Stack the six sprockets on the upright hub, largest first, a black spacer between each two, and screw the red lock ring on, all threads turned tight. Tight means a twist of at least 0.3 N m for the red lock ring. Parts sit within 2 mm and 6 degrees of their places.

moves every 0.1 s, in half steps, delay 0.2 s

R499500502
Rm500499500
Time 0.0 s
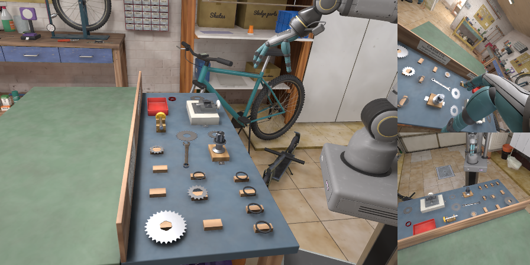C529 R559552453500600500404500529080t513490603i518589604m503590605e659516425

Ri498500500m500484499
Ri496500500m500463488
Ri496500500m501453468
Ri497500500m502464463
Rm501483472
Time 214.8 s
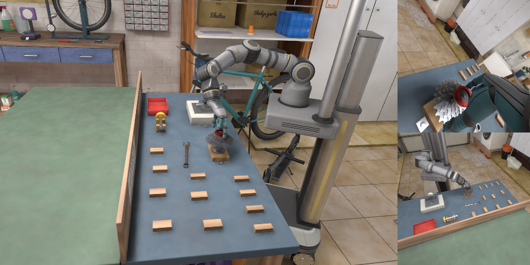C529 R525618472500600499539499408051t513497605i512585605m505537562e560563557

hold
R500506508i502483502
R502506509
R503504505
R504500501
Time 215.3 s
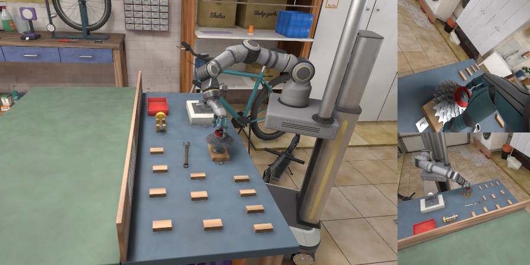C529 R525618472501600498538498408050t513497604i513582605m505537562e560563558

R506494495
R507486492
R507486492
Ri501490501
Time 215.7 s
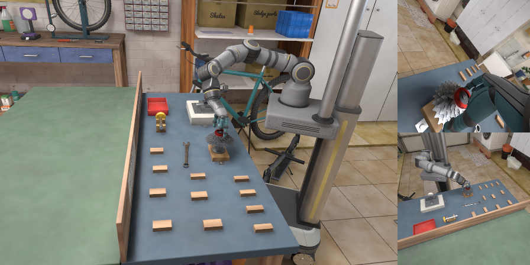C529 R526618471501600499538499408048t513497604i513578606m505537562e560563557

Ri500493500
Ri500497500
Ri500499500
Ri499500500
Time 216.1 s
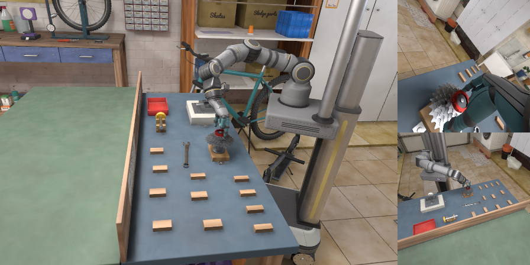C529 R527617470500600500539500408045t513497604i514573607m505537562e560562556

Rt500501499i499504499
R500498500t500505495i499507499
R499498496t500511488i499507499
R500500492t500511488
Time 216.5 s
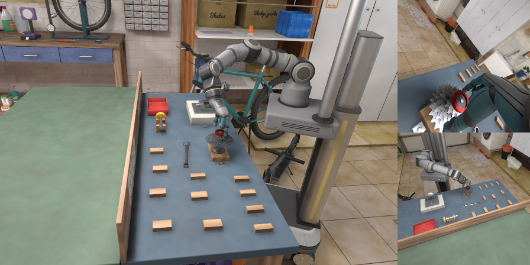C529 R527616470500600500539500408045t513498604i513575606m505537562e560562556

R500500492t501507498i500494498
R500502492500502500500t500495504i500500498
R500506492t500500498i500496492
R502508494t499500495i500493487
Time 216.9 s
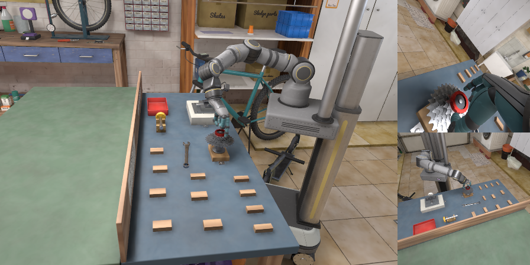C529 R527616469500600500539500408034t513509596i513577605m505537562e560562554

R501512496500500500500
R501512498t500502497i500498494
R500514500t500503499i500500501
R500512500t501508498i501494501m500500498
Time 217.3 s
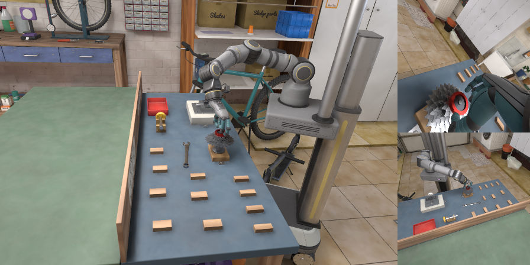C529 R527618467500600500538500408031t512509592i513569593m505537562e560563554

R499510502t500501500i500498499m500500501
Rt500504500i501493496m500500499
Rt500496500i500502498m500500501
Rt499497499
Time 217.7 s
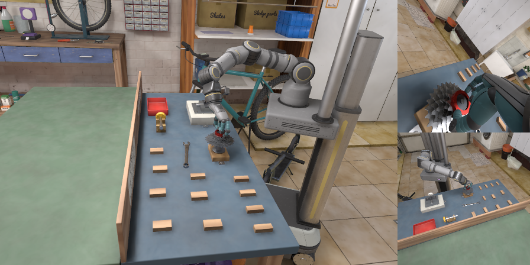C529 R527620467501600500538500408026t513513591i513566593m505537562e560564553

R501498502t499496499i499504500
Rt500498499
hold
Rt500502500i500497500
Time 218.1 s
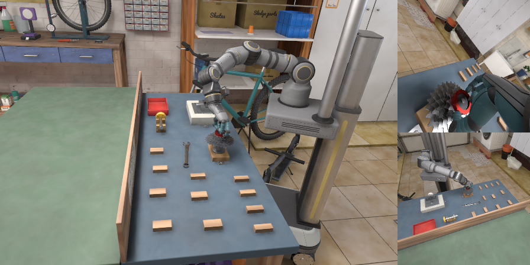C529 R527620467500600500538500408030t513510591i513569591m505537562e560564553

Rt501508500i501491501
Rt500506500i500499500
Rt501506499i501495499m500500499
Rt501509498i501491497m500500497
Rt501512497i502487496
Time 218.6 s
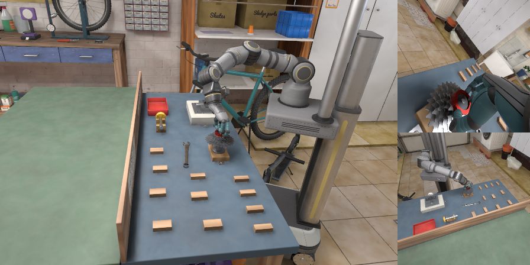C529 R527620467500600500538500408023t513515591i513564591m505537562e560564553

Ri502489496m500500497
Rt501512497i502488496m500500497
hold
Rm500500497
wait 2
R502498501500514500500m500500498
R501498502500528500500e504486522
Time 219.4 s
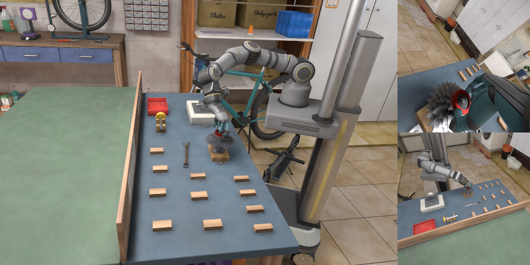C529 R527620467500600500538500408022t513515591i514563591m505537556e560564553

R501498502500540500500
R501498502500544500500m500501499
R499498502500534500500
hold
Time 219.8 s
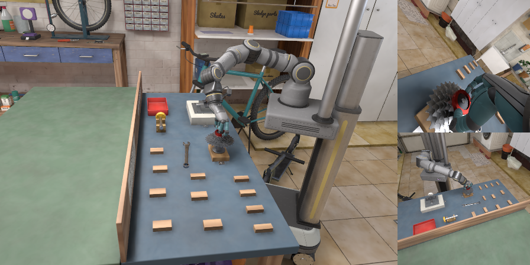C529 R527620467500600500525500403022t513515591i514563591m505537554e560561557

hold
hold
hold
hold
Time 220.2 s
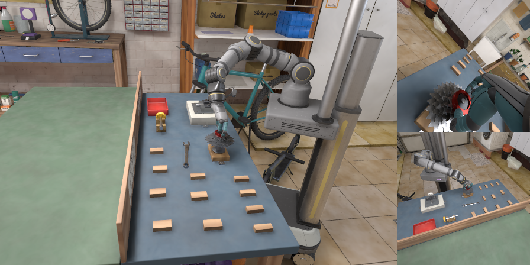C529 R527620467501600500514500401023t513515591i514563591m505538553e561559558

hold
R501496502t501510497i501491497
R501492502t500503499i500497499
R501480502t500499500i500501500
R502468501500496500500t500498500i500501500
R502470501500472500500t499498500i500502500
R501482502500448500500t499495501i499506500m500499503
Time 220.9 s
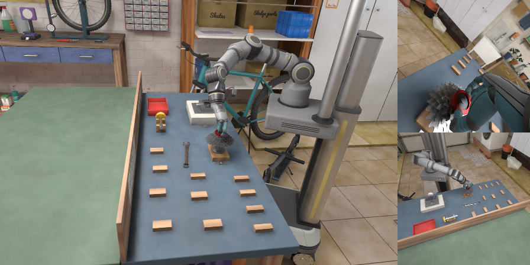C529 R527619467501600500514500401024t513515591i514564591m505538553e561558558

R504500507498448499500t500490507i499511507m500499506
R509512513t501487511i500514513m500499506
R508518515t502488512i500510512m500500505
R505516512t502493507m500500504
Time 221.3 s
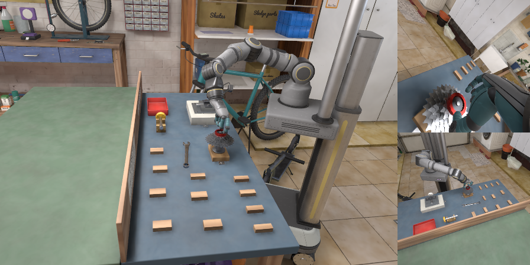C529 R527616468500600500535500406035t512507595i513573596m505537557e560562555

R499510510t501498503i500501502
R497504510t499499501
R497500510i500501500
R497500510
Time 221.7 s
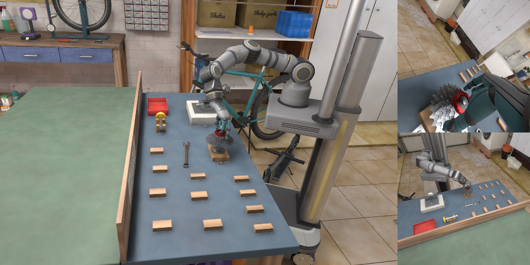C529 R528619469501600500539499408048t514498604i513581605m505536562e560563556

R495498511
R494498513
R494498513
R494500513
